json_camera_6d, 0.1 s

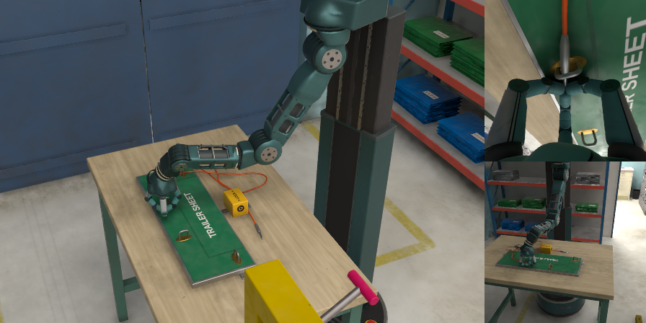R -248 164 2102, 1 83 56, 92 21 -33, 1, tips 0 -10 136, 9 5 136, -5 3 135. Base. Camera 2148, 0 -83 -56
{"arm": {"position": [-0.248, 0.164, 2.102], "rotation": [0.392, -0.519, 0.760, 0.920, 0.214, -0.328], "gripper": 0.001, "thumb": [0.000, -0.010, 0.136], "index": [0.009, 0.005, 0.136], "middle": [-0.005, 0.003, 0.135]}, "base": [0.000, 0.000, 0.000]}

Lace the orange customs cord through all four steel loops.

{"arm": {"position": [-0.242, 0.168, 2.092], "rotation": [0.368, -0.524, 0.768, 0.930, 0.201, -0.308], "gripper": 0.000, "thumb": [0.000, -0.005, 0.133], "index": [0.002, 0.001, 0.131], "middle": [-0.001, 0.001, 0.131]}, "base": [0.000, 0.000, 0.000]}
